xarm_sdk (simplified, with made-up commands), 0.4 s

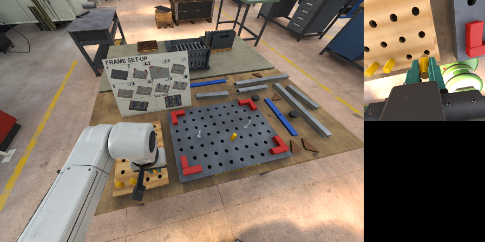R 641 252 87, 0 0 -100, -6 -100 0, 18. Base. Head -12 55. Camera 513 180 540, 56 -12 -82, -21 -98 0
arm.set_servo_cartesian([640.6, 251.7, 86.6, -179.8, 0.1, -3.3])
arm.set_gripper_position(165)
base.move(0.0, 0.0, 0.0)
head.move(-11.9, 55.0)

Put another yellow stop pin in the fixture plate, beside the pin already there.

arm.set_servo_cartesian([668.9, 140.6, 92.1, -179.9, 0.2, -3.3])
arm.set_gripper_position(79)
base.move(0.1, 0.2, 0.0)
head.move(-11.8, 55.1)
